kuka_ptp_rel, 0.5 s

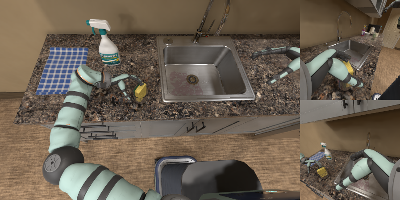R joints 67 59 -23 129 -130 85 -106, 409 -53 364, -4 79 -62, 100 3 -2, 81, tips 13 -10 103, 18 89 104, 3 90 105. L joints 43 74 -39 74 -64 90 130, 462 330 151, -45 -64 -62, -81 59 -3, 74, tips 13 4 105, 18 -83 105, 3 -83 105. Torso joints 308. Camera 169 302 673, 42 -6 -90, -5 -100 4

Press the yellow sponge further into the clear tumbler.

R: PTP_REL {A1 0.07, A2 -0.03, A3 -0.05, A4 0.01, A5 -0.04, A6 0.03, A7 0.04}
L: PTP_REL {A1 -2.33, A2 -1.49, A3 -0.69, A4 -1.20, A5 0.16, A6 -1.11, A7 -2.90}
L: GRIP(73.9)
